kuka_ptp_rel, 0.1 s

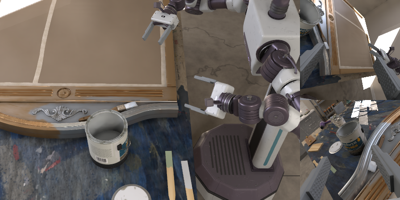R joints 48 36 -19 126 -70 -13 -78, 533 -44 335, 49 81 -32, 79 -57 -22, 74. L joints 104 108 -68 130 -45 31 -39, 397 341 437, 69 -63 -36, -32 -71 62, 92. Torso joints 691. Camera 571 1236 1462, -2 -64 -77, -100 1 2

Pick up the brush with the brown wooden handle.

R: PTP_REL {A1 0.85, A2 -2.93, A3 -2.75, A4 -2.75, A5 -0.19, A6 -5.07, A7 0.02}
R: GRIP(65.4)
L: PTP_REL {A1 -1.07, A2 -3.22, A3 0.04, A4 -1.11, A5 -1.13, A6 -2.24, A7 3.69}
L: GRIP(86.4)
